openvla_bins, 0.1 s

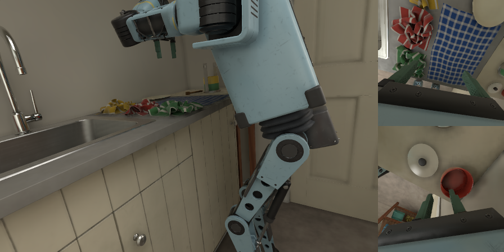R 368 -370 1316, 12 96 25, -16 -23 96, 40. L -107 -341 956, 12 96 26, 50 -29 82, 110. Base. Camera 1064, -12 -96 -26

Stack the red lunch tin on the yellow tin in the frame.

129 133 130 128 128 128 92 128 128 128 128 128 128 255 128 128 128
